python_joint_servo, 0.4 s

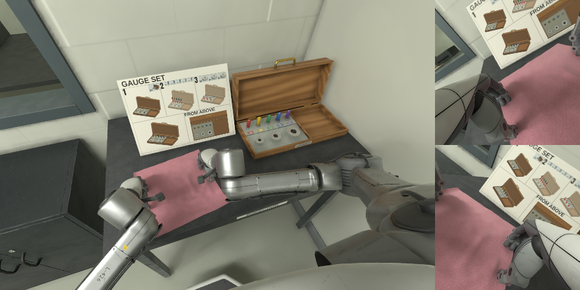R joints 30 43 -69 120 6 -72 78, 525 -108 17, 2 7 -100, 99 15 3, 49, tips 13 18 134, 25 83 136, 6 84 135, -11 85 131. L joints 8 23 -48 121 -11 -87 63, 491 119 17, 4 -6 -100, -99 -14 -3, 50, tips 13 -17 134, 25 -84 135, 6 -83 136, -12 -85 132. Torso joints 836. Base. Head -18 50. Camera 127 -24 670, 61 -20 -77, -31 -95 0
right.servo_j([0.531, 0.750, -1.211, 2.094, 0.099, -1.251, 1.353])
right.gripper.move(0.049)
right.move_thumb(0.013, 0.018, 0.134)
right.move_index(0.025, 0.083, 0.136)
right.move_middle(0.006, 0.084, 0.135)
right.move_ring(-0.011, 0.085, 0.131)
left.servo_j([0.146, 0.393, -0.831, 2.114, -0.191, -1.524, 1.093])
left.gripper.move(0.050)
left.move_thumb(0.013, -0.017, 0.134)
left.move_index(0.025, -0.084, 0.135)
left.move_middle(0.006, -0.083, 0.136)
left.move_ring(-0.012, -0.085, 0.132)
torso.move(0.836)
base.move(0.000, 0.000, 0.000)
head.move(-0.313, 0.874)

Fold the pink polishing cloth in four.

right.servo_j([0.526, 0.743, -1.212, 2.076, 0.092, -1.244, 1.356])
right.gripper.move(0.038)
right.move_thumb(0.014, 0.023, 0.134)
right.move_index(0.025, 0.075, 0.136)
right.move_middle(0.006, 0.077, 0.135)
right.move_ring(-0.011, 0.077, 0.131)
left.servo_j([0.145, 0.393, -0.830, 2.100, -0.190, -1.510, 1.095])
left.gripper.move(0.039)
left.move_thumb(0.014, -0.023, 0.134)
left.move_index(0.025, -0.077, 0.135)
left.move_middle(0.006, -0.076, 0.136)
left.move_ring(-0.011, -0.077, 0.132)
